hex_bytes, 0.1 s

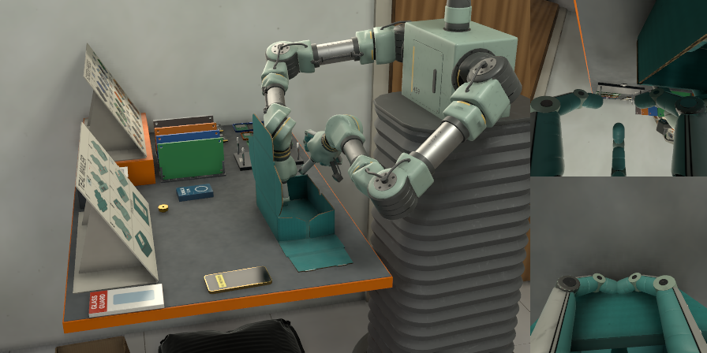R 17 883 1830, 0 98 20, 96 6 -29, 5, tips 0 -9 129, 6 1 129, -14 11 131. L 107 783 1874, -31 63 71, -62 43 -65, 48, tips 0 32 133, 27 -16 133, -27 -16 133. Base. Camera 887, -1 40 91, 100 3 0

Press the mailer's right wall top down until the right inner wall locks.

800800800800800800F7D800800800800800800800800800800800800800800800A9E800800800800800800800800800800800800
